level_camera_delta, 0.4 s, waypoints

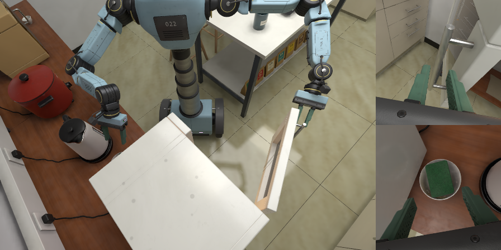R -394 771 340, -14 84 -52, -96 0 28, 70. L 376 785 383, -37 46 -81, -91 0 42, 26. Camera 969, -10 89 45, 99 11 0

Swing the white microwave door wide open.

R500500500 L451504550509478498500
